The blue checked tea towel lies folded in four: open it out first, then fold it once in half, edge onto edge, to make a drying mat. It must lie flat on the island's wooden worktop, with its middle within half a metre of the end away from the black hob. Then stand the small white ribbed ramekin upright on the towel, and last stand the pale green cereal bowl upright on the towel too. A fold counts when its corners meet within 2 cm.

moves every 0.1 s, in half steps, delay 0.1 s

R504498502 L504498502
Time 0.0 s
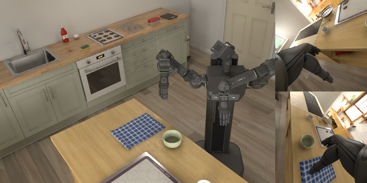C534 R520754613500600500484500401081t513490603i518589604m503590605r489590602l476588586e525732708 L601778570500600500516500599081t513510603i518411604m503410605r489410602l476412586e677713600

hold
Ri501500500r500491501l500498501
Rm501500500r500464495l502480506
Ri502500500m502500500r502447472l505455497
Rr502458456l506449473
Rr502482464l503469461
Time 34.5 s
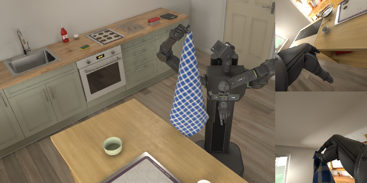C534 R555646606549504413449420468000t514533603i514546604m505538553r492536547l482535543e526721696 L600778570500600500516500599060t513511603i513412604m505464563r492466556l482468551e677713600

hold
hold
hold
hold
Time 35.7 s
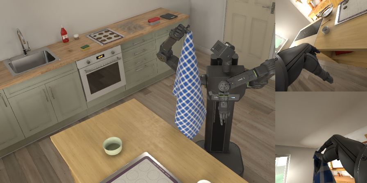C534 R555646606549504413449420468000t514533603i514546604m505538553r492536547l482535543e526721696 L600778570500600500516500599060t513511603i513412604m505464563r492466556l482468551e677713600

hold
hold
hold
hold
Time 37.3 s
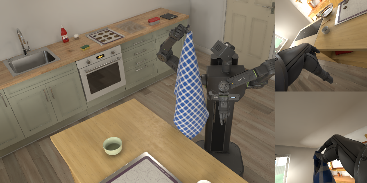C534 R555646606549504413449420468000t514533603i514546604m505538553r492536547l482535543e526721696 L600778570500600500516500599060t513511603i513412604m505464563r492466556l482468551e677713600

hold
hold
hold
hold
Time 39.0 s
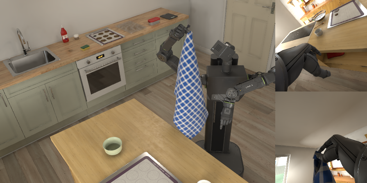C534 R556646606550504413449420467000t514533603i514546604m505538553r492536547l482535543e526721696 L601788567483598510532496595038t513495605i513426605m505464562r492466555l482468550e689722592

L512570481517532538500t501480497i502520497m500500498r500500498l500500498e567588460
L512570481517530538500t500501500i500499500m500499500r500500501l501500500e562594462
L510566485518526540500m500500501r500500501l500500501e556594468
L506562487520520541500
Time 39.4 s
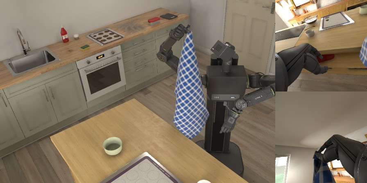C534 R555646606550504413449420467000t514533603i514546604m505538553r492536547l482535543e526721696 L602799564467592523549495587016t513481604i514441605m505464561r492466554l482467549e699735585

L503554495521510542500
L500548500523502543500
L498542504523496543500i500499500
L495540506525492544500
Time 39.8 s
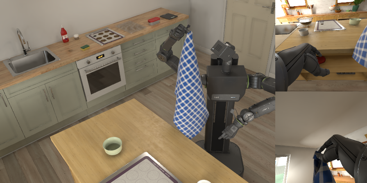C534 R555646606550504413449420467000t514533603i514546604m505538553r492536547l482535543e526721696 L602808563450579536556498583032t513492605i513430605m505464562r492466555l482468550e706749582

L494540508527490545500
L492538512527490545500
L492538512527490545500
L492538512527490545500
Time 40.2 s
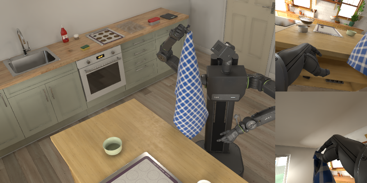C534 R555646606550504413449420467000t514533603i514546604m505538553r492536547l482535543e526721696 L600814564432559543553499585033t513492605i513429605m505464562r492466555l482468550e712766581

L492538512527488545500
L494536513527488545500
L496532516525486544500
L497526519522486545500
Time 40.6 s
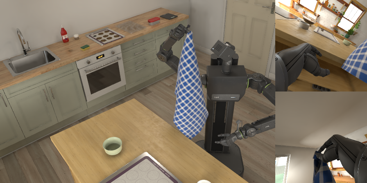C534 R556646606550504413449420467000t514533603i514546604m505538553r492536547l482535543e526721696 L598819566418535546549498587033t513492605i513429605m505464562r492466555l482468550e715787584

L501520525520484546500
L502514528517482547500
L504512531517480547500
L506508532516478548500
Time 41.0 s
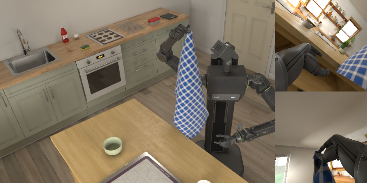C534 R556646606550504413449420467000t514533603i514546604m505538553r492536547l482535543e526721696 L597821569410509542542499591033t513492605i513429605m505464562r492466555l482468550e716808594

L506508532516476548500
L505506534516476548500
L503506533515478546500
L503504533513478545500
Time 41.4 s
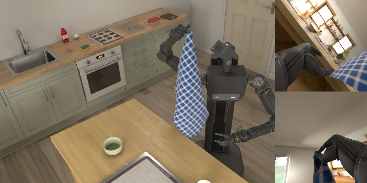C534 R556646606550504413449420467000t514533603i514546604m505538553r492536547l482535543e526721696 L597822573407482531531501595033t513492605i513429605m505464562r492466555l482468550e714825609

L503502535511476546500
L503498538509474545500
L503496542506472546500
L503492544504470545500
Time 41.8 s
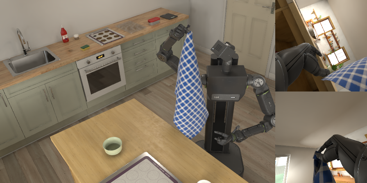C534 R555646606550504413449420467000t514533603i514546604m505538553r492536547l482535543e526721696 L598822578411458517519501598033t513492605i513429605m505464562r492466555l482468550e708835621

L504490545503470544500
L504486545502468541500
L503486542501470538500
L503488539500472536500
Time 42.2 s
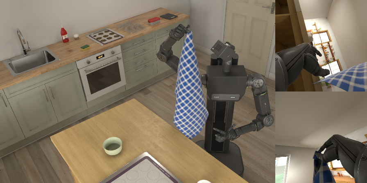C534 R555646606549504413449420467000t514533603i514546604m505538553r492536547l482535543e526721696 L598820584421438503503501600033t513492605i513429605m505464562r492466555l482468550e700842632

L502490532500478531500
L503492526499482524500
L503494517
L502496510
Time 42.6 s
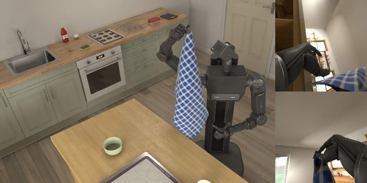C534 R555646606549504413449420468000t514533603i514546604m505538553r492536547l482535543e526721696 L599818589434426493489500599033t513492605i513429605m505464562r492466555l482468550e692845639

hold
hold
hold
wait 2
L504498502
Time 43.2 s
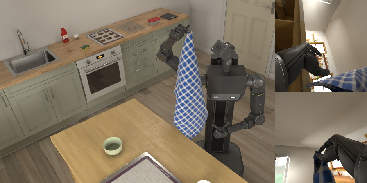C534 R555646606549504413449420468000t514533603i514546604m505538553r492536547l482535543e526721696 L599817590436424491486500599033t513492605i513429605m505464562r492466555l482468550e691845641

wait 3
R511500496500500496500
R517500488501500489500 L500500504
R528500480502502483500 L499502506
R533498474505502478500e537470507 L500504509
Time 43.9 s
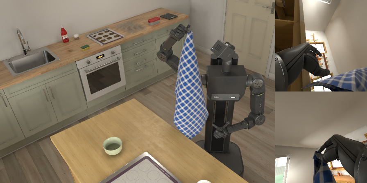C534 R556646605550503413448421467000t514533603i514546604m505538553r492536547l482535543e527720696 L599817590436424491486500599033t513492605i513429605m505464562r492466555l482468550e691845641

R539498471504502475500e533468497 L499506511
R542498465504502470500e524470483 L496506512
R544500462505502469500e520470474 L496506512
R546498463505502469500e517472466 L496506512
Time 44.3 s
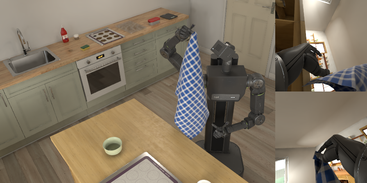C534 R561646601549499413438429466000t513533603i514546604m505538553r492536547l482535543e533715696 L598818592436424491486500599033t513492605i513429605m505464562r492466555l482468550e690845641

R548498463505502469500e517472462 L496506512
R548498462505502469500e517472457 L496506512
R547498461505502469500e516472454 L496506512
R547498461505502467500e518472451 L496506512
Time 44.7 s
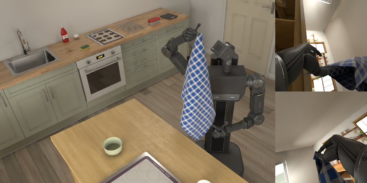C534 R568646594547493412426442465000t513533603i514546604m505538553r492536547l482535543e536710691 L597819593436424491486500599033t513492605i513429605m505464562r492466555l482468550e689846642

R546498463505502467500e519472449 L496506512
R548498463505502469500e522474448 L498506513
R544498466504502470500e520476447 L498506513
R540498469503500472500e518480451 L499506511
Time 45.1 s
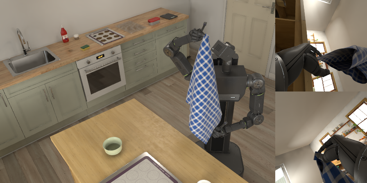C534 R574646588544487411417457465000t513533603i514546604m505538553r492536547l482535543e539706683 L597820595436424491486500599033t513492605i513429605m505464562r492466555l482468550e689846643

R532500476502500479500e515486456 L498504508
R525500481502500483500e511490465 L498502508
R516500490e507494477
L500500504
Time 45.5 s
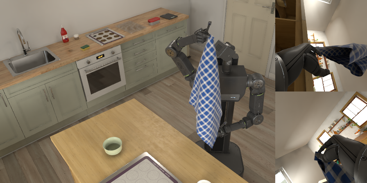C534 R580645583542483411412469464000t513533603i514546604m505538553r492536547l482535543e541703676 L596821596436424491486500599033t513492605i513429605m505464562r492466555l482468550e688846644

hold
hold
hold
hold
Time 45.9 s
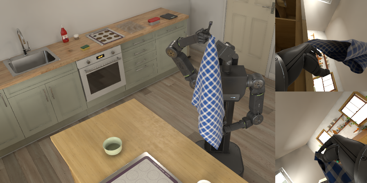C534 R580645582542483411411471464000t513533603i514546604m505538553r492536547l482535543e542703674 L596821597436424491486500599033t513492605i513429605m505464562r492466555l482468550e688846644

hold
hold
hold
hold
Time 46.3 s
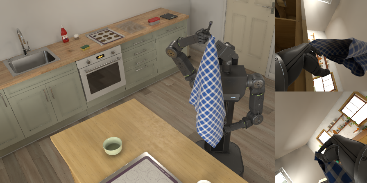C534 R580646582542483411411471464000t513533603i514546604m505538553r492536547l482535543e541703674 L596821597436424491486500599033t513492605i513429605m505464562r492466555l482468550e688846644

hold
hold
hold
hold
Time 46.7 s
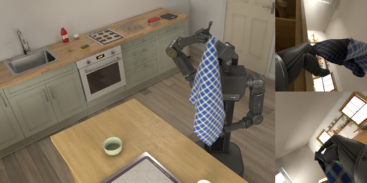C534 R580645582542483411411471464000t513533603i514546604m505538553r492536547l482535543e542703675 L596821597436424491486500599033t513492605i513429605m505464562r492466555l482468550e688846644

hold
hold
hold
hold
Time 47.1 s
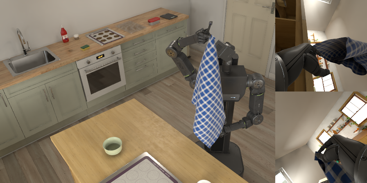C534 R580645582542483411411471464000t513533603i514546604m505538553r492536547l482535543e542703675 L596821597436424491486500599033t513492605i513429605m505464562r492466555l482468550e688846644

hold
hold
hold
hold
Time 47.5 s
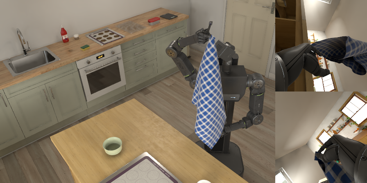C534 R580645582542483411411471464000t513533603i514546604m505538553r492536547l482535543e542703675 L596821597436424491486500599033t513492605i513429605m505464562r492466555l482468550e688846644

hold
hold
hold
hold
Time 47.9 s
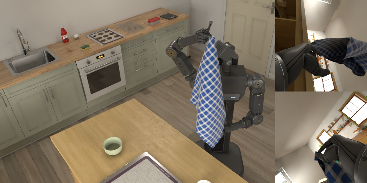C534 R580645582542483411411471464000t513533603i514546604m505538553r492536547l482535543e542703675 L596821597436424491486500599033t513492605i513429605m505464562r492466555l482468550e688846644

hold
hold
hold
hold
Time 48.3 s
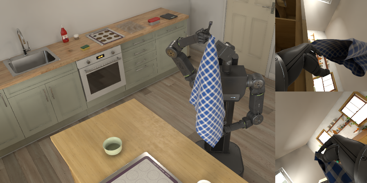C534 R580645582542483411411471464000t513533603i514546604m505538553r492536547l482535543e542703675 L596821597436424491486500599033t513492605i513429605m505464562r492466555l482468550e688846644

hold
hold
hold
hold
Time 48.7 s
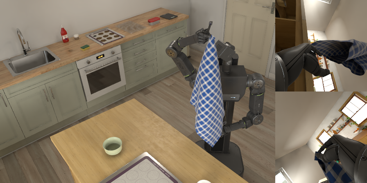C534 R580645582542483411411471464000t513533603i514546604m505538553r492536547l482535543e542703675 L596821597436424491486500599033t513492605i513429605m505464562r492466555l482468550e688846644

hold
hold
hold
hold
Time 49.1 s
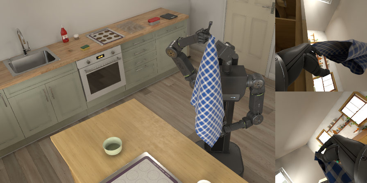C534 R580645582542483411411471464000t513533603i514546604m505538553r492536547l482535543e542703675 L596821597436424491486500599033t513492605i513429605m505464562r492466555l482468550e688846644

hold
hold
hold
hold
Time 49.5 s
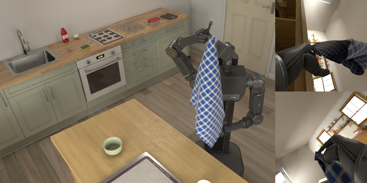C534 R580645582542483411411471464000t513533603i514546604m505538553r492536547l482535543e542703675 L596821597436424491486500599033t513492605i513429605m505464562r492466555l482468550e688846644

hold
hold
hold
hold
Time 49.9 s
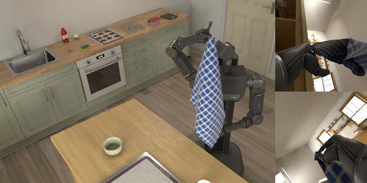C534 R580645582542483411411471464000t513533603i514546604m505538553r492536547l482535543e542703675 L596821597436424491486500599033t513492605i513429605m505464562r492466555l482468550e688846644

hold
hold
hold
hold
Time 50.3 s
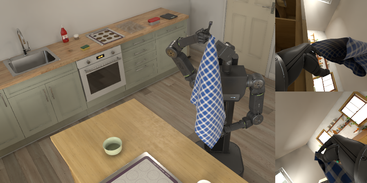C534 R580645582542483411411471464000t513533603i514546604m505538553r492536547l482535543e542703675 L596821597436424491486500599033t513492605i513429605m505464562r492466555l482468550e688846644

hold
hold
hold
hold
hold
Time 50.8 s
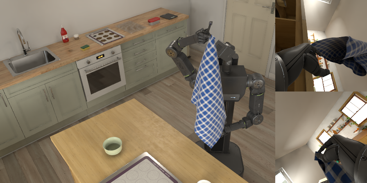C534 R580645582542483411411471464000t513533603i514546604m505538553r492536547l482535543e542703675 L596821597436424491486500599033t513492605i513429605m505464562r492466555l482468550e688846644

hold
hold
hold
hold
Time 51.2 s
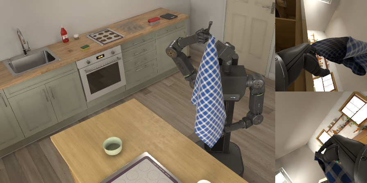C534 R580645582542483411411471464000t513533603i514546604m505538553r492536547l482535543e542703675 L596821597436424491486500599033t513492605i513429605m505464562r492466555l482468550e688846644

hold
hold
hold
hold
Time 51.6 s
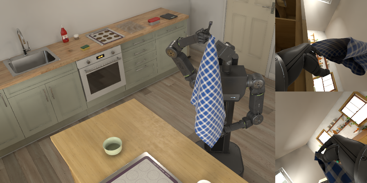C534 R580645582542483411411471464000t513533603i514546604m505538553r492536547l482535543e542703675 L596821597436424491486500599033t513492605i513429605m505464562r492466555l482468550e688846644

hold
hold
hold
hold
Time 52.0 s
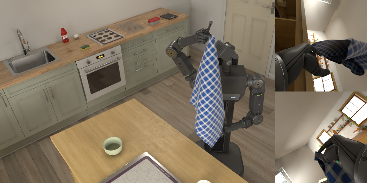C534 R580645582542483411411471464000t513533603i514546604m505538553r492536547l482535543e542703675 L596821597436424491486500599033t513492605i513429605m505464562r492466555l482468550e688846644

hold
hold
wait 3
Le505496473
Le510490445
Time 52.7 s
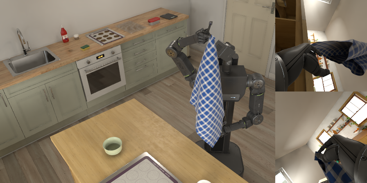C534 R580645582542483411411471464000t513533603i514546604m505538553r492536547l482535543e542703675 L596821597436424491486500599033t513492605i513429605m505464562r492466555l482468550e688846644

Le511484420
Le510478409
L498492495500494500500t500498500i500501500
L492482485500488500500t500490499i500510499m500500499r500500499l501500499
